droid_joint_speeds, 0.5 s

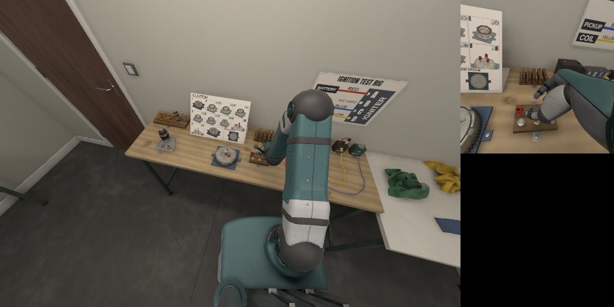R joints 3 44 126 -39 46, 584 6 123, 34 42 -84, 79 -62 1, 16, tips 15 25 124, 15 69 126, 7 43 74. Torso joints 783. Base. Head 1 54. Camera 13 174 876, 59 1 -81, 2 -100 0

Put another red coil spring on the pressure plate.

[0.33, 0.02, -0.16, 0.28, -0.26, 0.83, 0.000, 0.000, 0.000, 0.000, 0.000, 0.000, 0.000, 0.000, 0.000, 0.000, 0.000, 0.000, 0.000, 0.00, 0.00]
